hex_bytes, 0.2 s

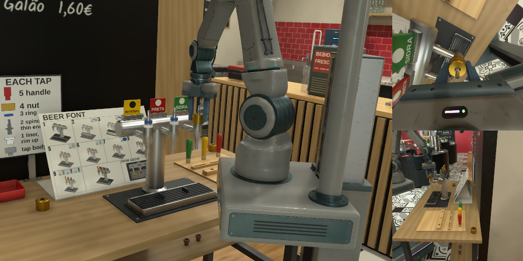R 24 293 1359, 0 100 -1, 93 0 -36, 40. Base. Camera 581, 1 24 97, 100 -6 0

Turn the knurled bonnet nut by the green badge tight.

8008008008027FCD67C01800800800
